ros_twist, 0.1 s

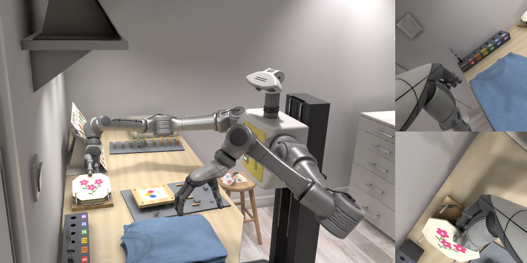R 797 -151 87, 0 95 -30, 10 -30 -95, 0, tips 17 42 134, 26 59 135, 7 57 135, -11 46 60. L 490 464 229, 0 0 -100, -100 0 0, 104, tips 9 10 133, 25 -112 135, 7 -113 135, -11 -113 131. Base. Camera 776 1434 772, -26 -92 -30, -96 26 2

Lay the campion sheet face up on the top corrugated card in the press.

right_twist: {linear: {x: 0.003, y: -0.011, z: -0.045}, angular: {x: 0.00, y: 0.00, z: 0.00}}
right_gripper: {position: 0.000}
right_thumb: {thumb_x: 0.000, thumb_y: 0.000, thumb_z: 0.000}
right_index: {index_x: 0.000, index_y: 0.000, index_z: 0.000}
right_middle: {middle_x: -0.011, middle_y: 0.013, middle_z: 0.000}
right_ring: {ring_x: 0.000, ring_y: 0.000, ring_z: 0.000}
left_twist: {linear: {x: 0.000, y: 0.000, z: 0.000}, angular: {x: 0.00, y: 0.00, z: 0.00}}
left_gripper: {position: 0.104}
left_thumb: {thumb_x: 0.000, thumb_y: 0.000, thumb_z: 0.000}
left_index: {index_x: 0.000, index_y: 0.000, index_z: 0.000}
left_middle: {middle_x: 0.000, middle_y: 0.000, middle_z: 0.000}
left_ring: {ring_x: 0.000, ring_y: 0.000, ring_z: 0.000}
cmd_vel: {linear: {x: 0.000, y: 0.000}, angular: {z: 0.00}}
